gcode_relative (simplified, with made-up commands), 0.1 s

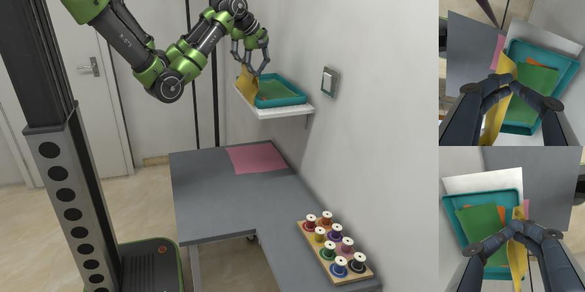R 619 -13 472, 9 0 -100, -100 1 -9, 0, tips 0 -4 144, 12 6 145, -12 8 147. L 621 189 472, 8 0 -100, 97 22 8, 0, tips 0 5 143, 12 -7 145, -12 -7 146. Base. Camera 263 -1042 777, 17 85 -50, 98 -21 -3

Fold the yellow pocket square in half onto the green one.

T1 G91 G1 X6.7 Y-0.1 Z-3.6 A0.0 B-0.7 C0.0 S0.0
T2 G91 G1 X6.5 Y-0.1 Z-3.6 A0.0 B-0.7 C-0.1 S0.0
